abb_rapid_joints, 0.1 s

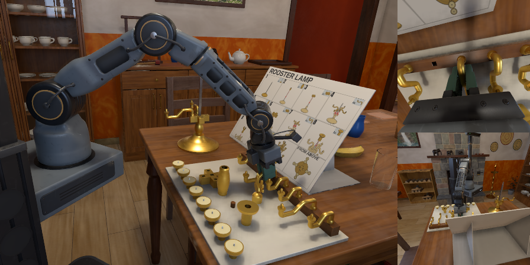R joints 61 50 82 10 33 -28, 359 -504 812, 21 -18 -96, -65 -76 1, 12. Torso joints 454. Base. Camera -406 -669 1211, 83 44 -35, 48 -88 4
MoveAbsJ [61.0,50.0,82.1,9.6,33.2,-27.8], vmax, fine, tool0;
g_MoveTo 11.6;
Set_torso [453.9];
Set_base [0.0,0.0,0.0];

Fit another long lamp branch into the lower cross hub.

MoveAbsJ [61.0,49.5,82.2,9.4,33.6,-27.7], vmax, fine, tool0;
g_MoveTo 0.0;
